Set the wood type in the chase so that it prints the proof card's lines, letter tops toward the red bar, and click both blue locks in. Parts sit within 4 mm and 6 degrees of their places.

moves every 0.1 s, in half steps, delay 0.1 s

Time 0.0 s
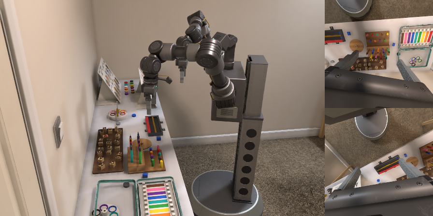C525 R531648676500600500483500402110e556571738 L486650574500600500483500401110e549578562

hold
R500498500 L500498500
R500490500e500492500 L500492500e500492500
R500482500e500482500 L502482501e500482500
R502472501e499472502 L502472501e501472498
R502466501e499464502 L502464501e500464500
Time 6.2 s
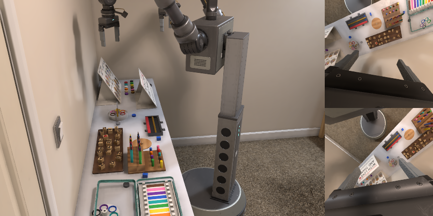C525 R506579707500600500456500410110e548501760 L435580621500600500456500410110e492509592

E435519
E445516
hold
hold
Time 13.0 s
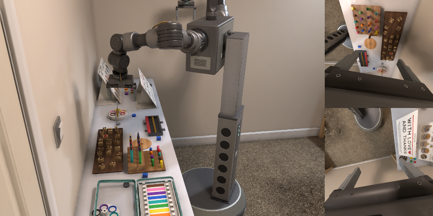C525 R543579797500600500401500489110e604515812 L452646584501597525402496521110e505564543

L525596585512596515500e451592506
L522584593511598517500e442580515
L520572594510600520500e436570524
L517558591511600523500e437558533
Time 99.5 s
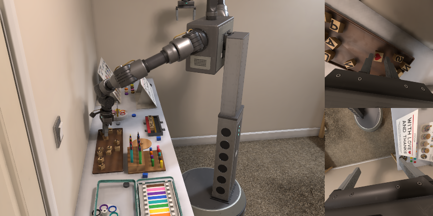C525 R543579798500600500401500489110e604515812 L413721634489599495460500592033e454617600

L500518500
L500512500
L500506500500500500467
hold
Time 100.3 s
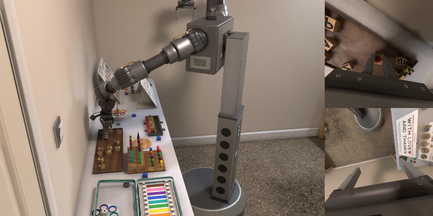C525 R542579798500600500401500489110e604515812 L413724634489599495460500591024e454618601

L504450501500504500500
L529444508500522500500
L558452516500544500500
L582468520500562500500
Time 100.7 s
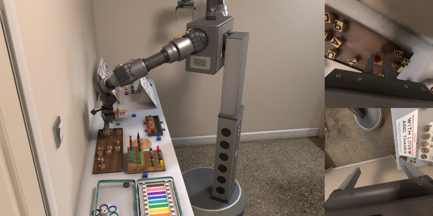C525 R542579798500600500401500489110e603515812 L419714635488599497474500597024e455612593

L595480525501572498500
L601490527499576497500
L601494527501578498500e507488479
L599496526501576498500e507496486
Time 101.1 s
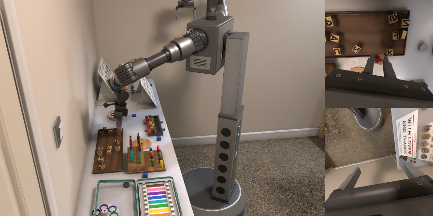C525 R543579797500600500401500489110e604515812 L439711641488599503527500596024e457610587

L601498527501576498500e508504490
L601502525500576500500e506510496
L599506525500576500500
L601508525501576498500
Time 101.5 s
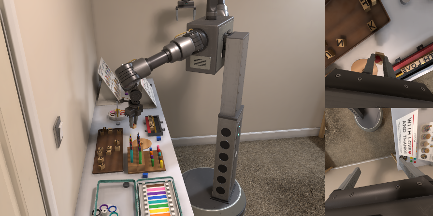C525 R543579798500600500401500489110e603515812 L460711646491599509574501567024e458611586

L601510525501576498500
L595512525500572500500
L588516521500564500500
L559526514500542500500
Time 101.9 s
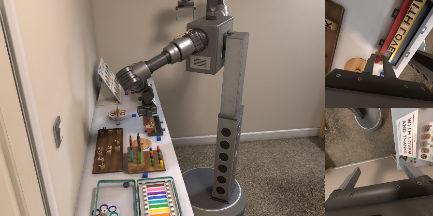C525 R543579798500600500401500489110e604515812 L480713651497599512598501522024e458618590

L532536507501522498500
L510528501
L502512501
L498502499
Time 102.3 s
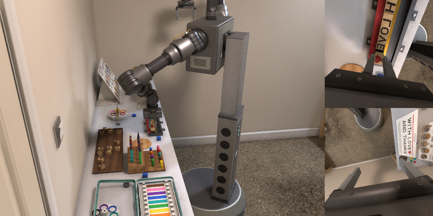C525 R542579797500600500401500489110e604515812 L484719652499599512599500512024e460622591

hold
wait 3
L500500500
L499502502
L500506506
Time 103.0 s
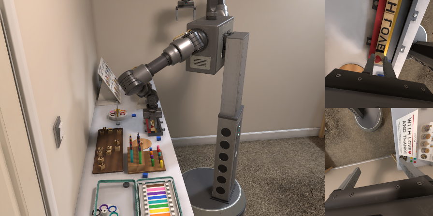C525 R542579798500600500401500489110e604515812 L483719652499599512599500512024e460622591

L501510504
L501510503
L500510500
L499512502
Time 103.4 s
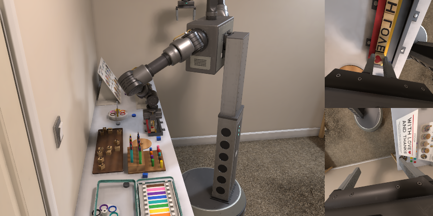C525 R543579798500600500401500489110e604515812 L483720652499599512599500512024e460623592

L499512504
L500508506
L500504506
hold
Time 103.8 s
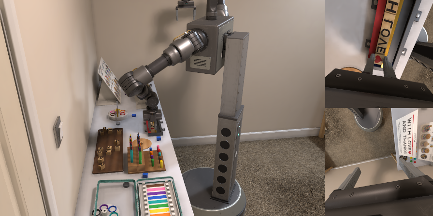C525 R542579798500600500401500489110e604515812 L483723653499599512599500512024e460625593

hold
L500500500500500500510
L500500500500500500504
hold
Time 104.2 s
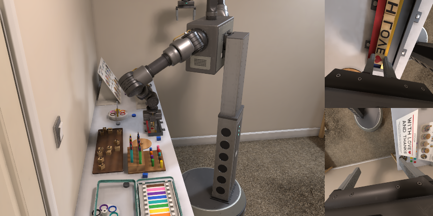C525 R543579798500600500401500489110e604515812 L483723654499599512599500512024e460625593

L500496500
L500490500
L497478497
L490464492500502500500e487470495
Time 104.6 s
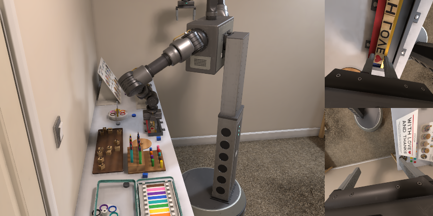C525 R543579798500600500401500489110e604515812 L483720653499599512599500512028e460623593

L469464474497506501500
L441474450496510501500
L421484430494514498503
L411488422494514498500
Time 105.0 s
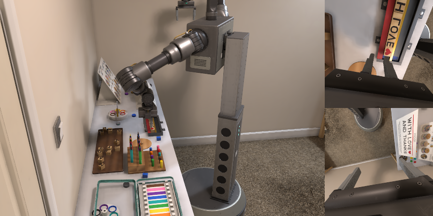C525 R543579798500600500401500489110e604515812 L472715644500600510600500505028e460614585

L410490419496514501500
L409492421496516501500
L408496423494516500500
L408500423494514500500
